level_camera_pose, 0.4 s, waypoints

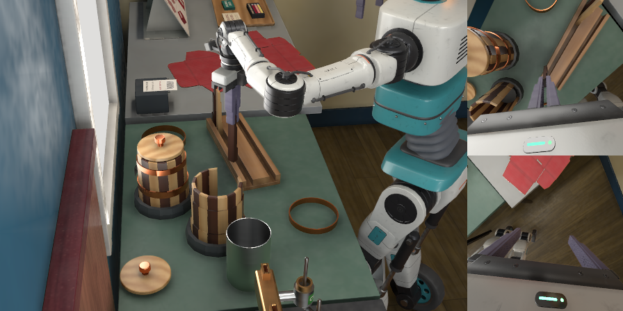R 463 809 2024, 0 100 0, 62 0 78, 128. L 0 920 1492, 0 100 1, 58 -1 82, 7. Base. Camera 1130, 0 57 82, 100 0 0
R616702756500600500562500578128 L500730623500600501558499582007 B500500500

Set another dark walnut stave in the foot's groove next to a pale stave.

L496731583500600500524500597000
